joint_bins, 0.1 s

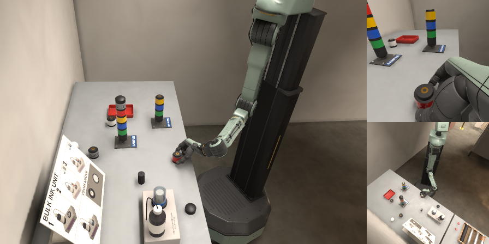R joints -28 -5 94 -51 -98 152, 478 -16 27, 58 -25 -77, -39 -92 0, 33, tips 19 20 149, 19 91 150, 8 53 90, -13 48 80. Torso joints 714. Base. Camera 1097 879 1106, -45 -65 -61, -85 52 8

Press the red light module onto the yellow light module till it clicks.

128 128 128 128 128 128 59 128 129 128 128 126 128 128 128 128 128 128 128 128 128 128 128
